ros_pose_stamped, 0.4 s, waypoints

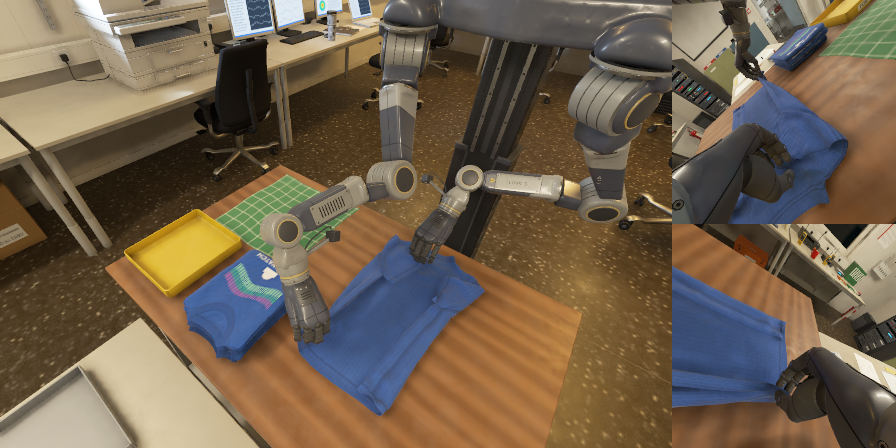R 569 -74 861, -2 -5 -100, 37 93 -6, 1, tips 16 42 122, 20 58 125, 4 59 124, -12 55 122, -28 57 109. L 193 -14 826, 9 -1 -100, -99 13 -9, 12, tips 16 -37 122, 21 -63 124, 4 -65 125, -12 -65 122, -28 -67 109. Base. Camera 834 195 1514, -57 -46 -68, -63 77 1
right_pose: {position: {x: 0.5689, y: -0.0736, z: 0.8613}, orientation: {x: -0.190, y: -0.981, z: 0.028, w: 0.005}}
right_gripper: {position: 0.0012}
right_thumb: {thumb_x: 0.0158, thumb_y: 0.0424, thumb_z: 0.1219}
right_index: {index_x: 0.0204, index_y: 0.0585, index_z: 0.1246}
right_middle: {middle_x: 0.0036, middle_y: 0.0588, middle_z: 0.1243}
right_ring: {ring_x: -0.0123, ring_y: 0.0546, ring_z: 0.1216}
right_little: {little_x: -0.0279, little_y: 0.0566, little_z: 0.1092}
left_pose: {position: {x: 0.1932, y: -0.0138, z: 0.8258}, orientation: {x: -0.661, y: 0.750, z: -0.034, w: 0.027}}
left_gripper: {position: 0.0124}
left_thumb: {thumb_x: 0.0159, thumb_y: -0.0370, thumb_z: 0.1221}
left_index: {index_x: 0.0209, index_y: -0.0635, index_z: 0.1242}
left_middle: {middle_x: 0.0039, middle_y: -0.0653, middle_z: 0.1247}
left_ring: {ring_x: -0.0124, ring_y: -0.0647, ring_z: 0.1215}
left_little: {little_x: -0.0277, little_y: -0.0666, little_z: 0.1094}
base: {forward: 0.0000, left: 0.0000, turn_left: 0.000}

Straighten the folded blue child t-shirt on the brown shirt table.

right_pose: {position: {x: 0.5757, y: -0.0540, z: 0.8525}, orientation: {x: -0.169, y: -0.983, z: 0.068, w: 0.010}}
right_gripper: {position: 0.0000}
right_thumb: {thumb_x: 0.0167, thumb_y: 0.0485, thumb_z: 0.1198}
right_index: {index_x: 0.0202, index_y: 0.0530, index_z: 0.1226}
right_middle: {middle_x: 0.0037, middle_y: 0.0574, middle_z: 0.1236}
right_ring: {ring_x: -0.0123, ring_y: 0.0545, ring_z: 0.1216}
right_little: {little_x: -0.0278, little_y: 0.0565, little_z: 0.1093}
left_pose: {position: {x: 0.1930, y: -0.0121, z: 0.8404}, orientation: {x: -0.657, y: 0.753, z: -0.033, w: 0.027}}
left_gripper: {position: 0.0255}
left_thumb: {thumb_x: 0.0149, thumb_y: -0.0262, thumb_z: 0.1240}
left_index: {index_x: 0.0209, index_y: -0.0673, index_z: 0.1252}
left_middle: {middle_x: 0.0039, middle_y: -0.0669, middle_z: 0.1252}
left_ring: {ring_x: -0.0123, ring_y: -0.0679, ring_z: 0.1215}
left_little: {little_x: -0.0277, little_y: -0.0699, little_z: 0.1094}
base: {forward: 0.0001, left: 0.0001, turn_left: 0.000}
